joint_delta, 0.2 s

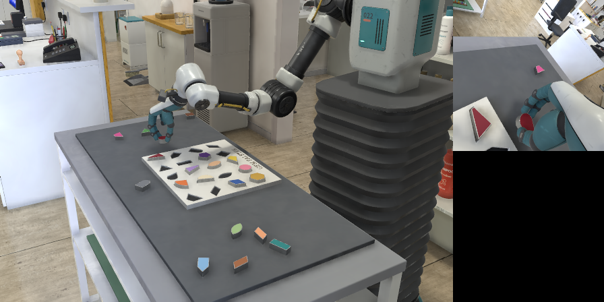R joints 24 13 85 -22 -94 65, 500 -420 867, 0 0 -100, 29 -96 0, 22, tips 15 29 124, 24 65 125, 7 66 125, -10 42 57, -22 41 52. Torso joints 359. Base. Camera 1205 755 1426, -58 -71 -41, -77 63 0

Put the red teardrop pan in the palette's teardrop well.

R508441518481542390485t500508498i499496499m500495498r500500500l500501499 B500500500
